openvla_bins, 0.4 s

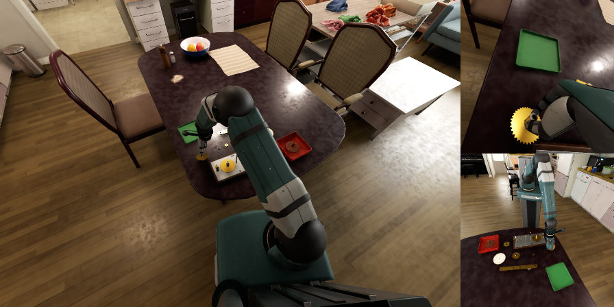R -152 -7 959, -14 86 48, 3 -48 88, 2, tips 15 33 124, 16 57 125, 7 44 68. Base. Camera 863, 0 -54 -84

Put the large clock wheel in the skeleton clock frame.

153 116 98 146 122 129 0 128 128 128 128 128 128 128 128 126 128 128 128
